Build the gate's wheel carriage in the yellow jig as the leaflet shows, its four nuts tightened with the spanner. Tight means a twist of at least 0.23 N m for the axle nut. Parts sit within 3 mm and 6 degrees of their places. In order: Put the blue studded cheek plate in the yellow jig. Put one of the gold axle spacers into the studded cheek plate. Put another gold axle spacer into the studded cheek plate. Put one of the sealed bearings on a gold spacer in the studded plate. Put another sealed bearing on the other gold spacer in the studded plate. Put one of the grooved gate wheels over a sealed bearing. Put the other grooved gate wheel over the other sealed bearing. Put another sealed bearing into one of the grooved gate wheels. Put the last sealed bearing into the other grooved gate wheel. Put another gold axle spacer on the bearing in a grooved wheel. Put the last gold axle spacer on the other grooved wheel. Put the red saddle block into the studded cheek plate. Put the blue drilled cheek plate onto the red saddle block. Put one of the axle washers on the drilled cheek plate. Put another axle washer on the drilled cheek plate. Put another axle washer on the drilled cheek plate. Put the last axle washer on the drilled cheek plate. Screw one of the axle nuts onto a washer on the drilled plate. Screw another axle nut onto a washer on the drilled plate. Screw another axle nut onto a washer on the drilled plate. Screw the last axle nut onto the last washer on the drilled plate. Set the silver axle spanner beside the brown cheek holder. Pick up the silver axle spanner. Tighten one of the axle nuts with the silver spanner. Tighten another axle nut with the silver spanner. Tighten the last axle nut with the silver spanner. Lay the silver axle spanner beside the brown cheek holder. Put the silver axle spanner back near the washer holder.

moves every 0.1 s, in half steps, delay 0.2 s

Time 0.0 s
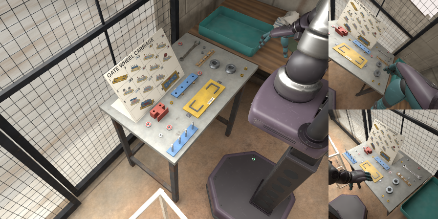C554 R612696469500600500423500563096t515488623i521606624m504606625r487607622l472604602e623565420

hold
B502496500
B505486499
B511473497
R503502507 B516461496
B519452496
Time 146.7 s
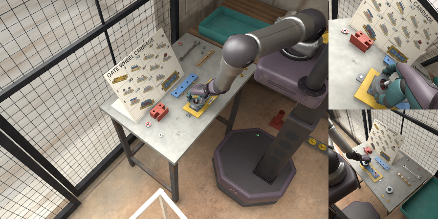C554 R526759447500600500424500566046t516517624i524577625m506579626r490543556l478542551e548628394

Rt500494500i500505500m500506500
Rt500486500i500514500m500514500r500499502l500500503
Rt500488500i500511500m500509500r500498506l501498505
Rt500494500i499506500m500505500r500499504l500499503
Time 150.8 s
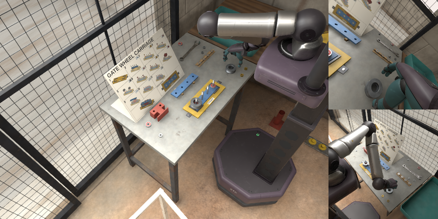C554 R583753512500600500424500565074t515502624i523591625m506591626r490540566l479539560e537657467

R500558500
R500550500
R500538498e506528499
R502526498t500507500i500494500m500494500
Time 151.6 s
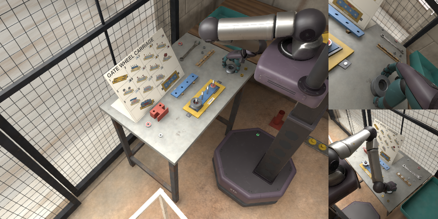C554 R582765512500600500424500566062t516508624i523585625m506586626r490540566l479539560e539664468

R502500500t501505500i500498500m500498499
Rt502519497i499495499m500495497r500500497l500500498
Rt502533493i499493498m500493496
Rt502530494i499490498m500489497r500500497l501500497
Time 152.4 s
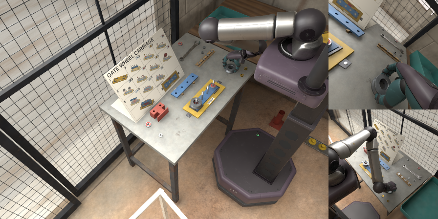C554 R582765512500600500424500566047t515517624i524578625m506579625r490540561l479540556e539664468

R499480496
R492466488r500501497l500501498
R478452474
R465442455e475436445
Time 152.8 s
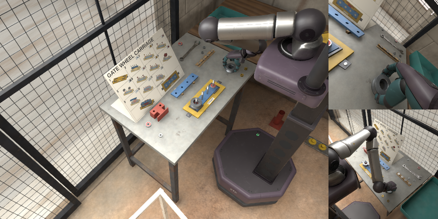C554 R582764511500600500424500566046t515517624i524577625m506578626r490541558l479540553e539664468

R449438441m500483495r500501499l500501499e471418422
R439438429e473406406
R434438422e481394397
R433440417e492390391
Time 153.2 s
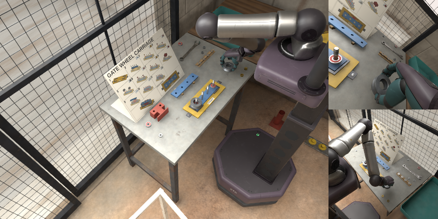C554 R575754504500600500424500566046t515517624i524577625m506578626r490542557l478541552e535654460

R433440417
R433440417
R438450422
R445468430e530420408
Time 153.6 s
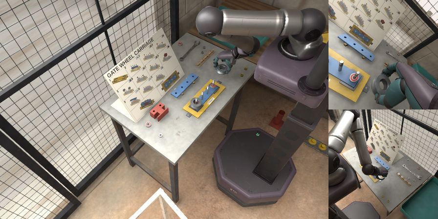C554 R563744490500600500425500566046t515516624i524577625m506578626r490542556l478542551e533635442

R457488446
R470504462
R483510479
R493508491
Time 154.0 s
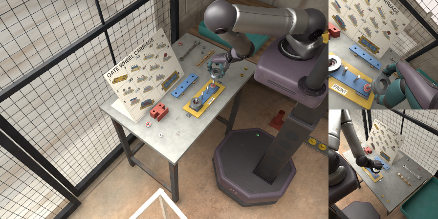C554 R553739478500600500425500566046t515516624i524577625m507578626r490542556l478542551e537620426

hold
hold
hold
R502522500
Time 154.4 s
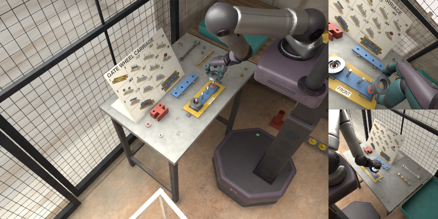C554 R552741477500600500425500566046t515517624i524577625m507578626r490542556l478542551e538620423

R502548500
R504568499
R504572499e486584498
R504560499t504528494r500501499l500500499
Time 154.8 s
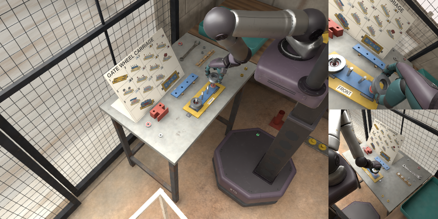C554 R552746476500600500424500565046t515517624i524577625m507578626r490542556l478542551e537624423

R504542501
R502530500
R502522500
R502514500
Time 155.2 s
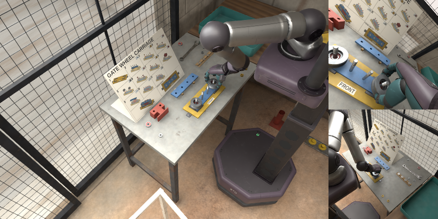C554 R552757476500600500424500565046t516516624i524577625m507578626r490543556l478542551e535637423

hold
R502502498
hold
hold
R502498500500500500500
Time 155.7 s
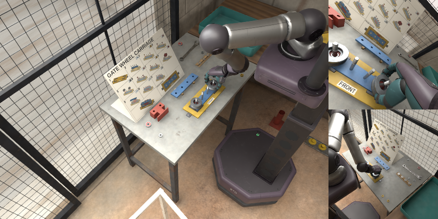C554 R552759476500600500425500566046t516516624i524577625m506578626r490543556l478542551e534640423

hold
hold
hold
Rt502528494
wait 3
Rt501527494i498486497m500484495
Rt501513498i499493499m500492498
Rt500499500i500501500m500501500
Rt500498500i500502500m500503500
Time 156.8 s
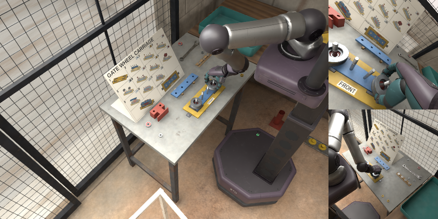C554 R552759476500600500425500566046t516516624i524577625m506578626r490543556l478542551e535640423

Rt500496500i500504500m500505500
Rt500489500i500511500m500512500r500498502l501499502
Rt500487500i500512500r500499504l500499503
Rt500492500i500508500r500497505l501498506
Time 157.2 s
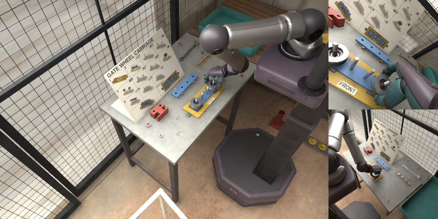C554 R552759476500600500425500566053t516513624i524580625m507581626r490543556l478542551e535640423

Rt499498500m500502500r500499506l500500504
Rl501500502
Rr500500504l500500502
R504480501t500501500
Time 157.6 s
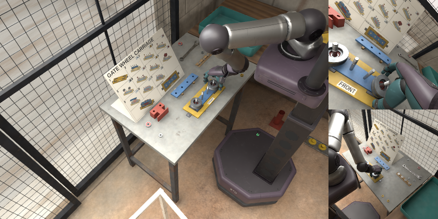C554 R552759476500600500425500566074t516502624i524591625m507591626r490540561l478540556e535639423

R504452499r500500502
R502424498l500500502
R502410500e519406495
R502424500r500500501l501500501
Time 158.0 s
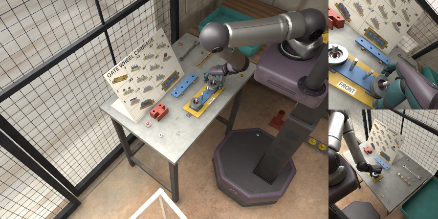C554 R552756476500600500425500566073t515503624i524591625m507591626r490540565l478540558e535636423

R504454501l501499501
hold
hold
hold
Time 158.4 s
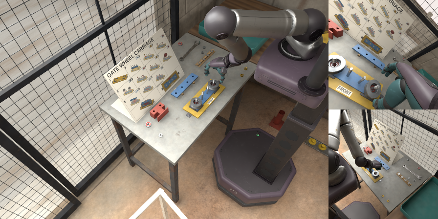C554 R552743476500600500425500566073t515503624i524591625m507591626r490540566l479539559e537622423

hold
Rt500499500i499501500m500498499
Rt500496501i497505501m499484495
Rt500490500i494510500m498462478
Rt500487499i493512499m499459461
Rt500489498i494509498m501472460
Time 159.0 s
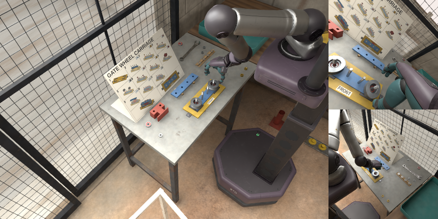C554 R552743476500600500425500566073t515502625i523593626m506586624r490540566l479539560e538622423

hold
hold
Rm500499494
hold
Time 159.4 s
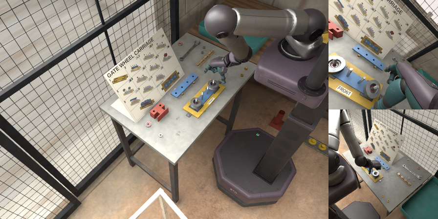C554 R552743476500600500425500566071t515489623i516605624m506545583r490540566l479539560e538622423

hold
hold
hold
hold
R491504527t500511501i500493501
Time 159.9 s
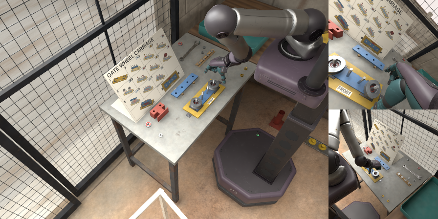C554 R552743476500600500425500566071t515488623i515604624m506543575r490540566l479539560e538622423

R480508557t500516501i500488501
R466514590t500515499i500488501e486510579
R459516609t500511493i500493498e488510591
R455518620t501511486i500492489e492512596
R454518624t501510485i500489483e497512599
